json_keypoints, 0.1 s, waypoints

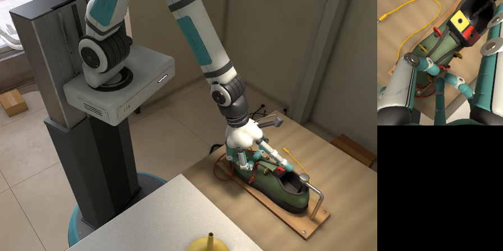R 556 31 95, 38 5 -92, -37 -91 -21, 15, tips 0 -15 132, 112 -36 130, 9 12 133, -9 12 133, -112 -36 130. Base. Camera 730 -590 825, -39 61 -69, 84 54 0
{"arm": {"points": [510.0, 24.5, 205.4, 562.5, 46.4, 98.3, 549.8, 15.2, 91.2], "thumb": [0.0, -15.4, 132.4], "index": [112.1, -36.4, 129.9], "middle": [9.2, 12.2, 132.8], "ring": [-9.0, 12.2, 132.8], "little": [-112.3, -36.4, 129.7]}, "base": [0.0, 0.0, 0.000]}

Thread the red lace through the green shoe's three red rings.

{"arm": {"points": [510.3, 23.7, 206.2, 562.1, 46.0, 98.9, 549.4, 14.6, 91.8], "thumb": [0.0, -15.4, 132.6], "index": [112.9, -36.5, 129.2], "middle": [9.6, 13.0, 133.2], "ring": [-9.2, 12.4, 132.8], "little": [-112.5, -36.5, 129.6]}, "base": [0.5, -0.1, 0.000]}
